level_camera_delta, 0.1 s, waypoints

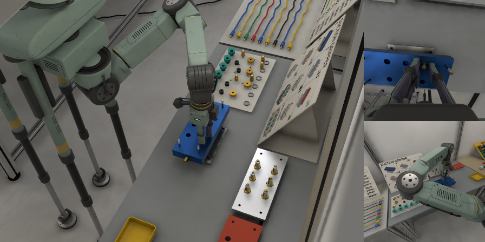R -16 1087 884, 0 100 0, -33 0 -94, 22. Base. Camera 2029, -6 75 66, 100 8 0

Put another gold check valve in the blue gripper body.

R505478513499502499500 B500500500
